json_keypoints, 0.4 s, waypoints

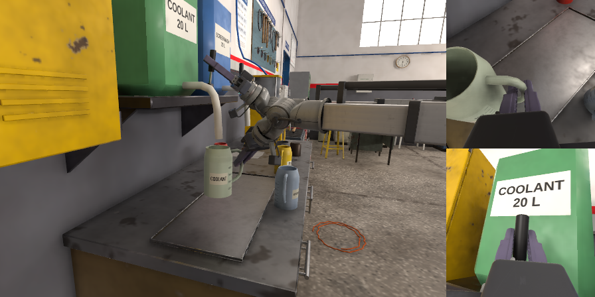R 893 -133 488, 73 35 58, 41 -91 4, 18. L 800 -161 188, 56 -47 -68, -64 -77 0, 9. Camera 591 596 394, 32 -92 -20, -94 -33 1
{"right": {"points": [804.9, -175.8, 417.7, 885.0, -116.1, 486.9, 900.3, -150.6, 488.5]}, "left": {"points": [732.5, -104.7, 269.0, 791.0, -172.4, 187.8, 809.5, -150.2, 187.8]}}

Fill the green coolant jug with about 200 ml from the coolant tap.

{"right": {"points": [766.3, -179.0, 411.1, 853.7, -118.6, 469.3, 863.3, -148.9, 477.1]}, "left": {"points": [731.9, -105.1, 269.4, 793.4, -169.3, 188.2, 806.2, -153.9, 188.3]}}
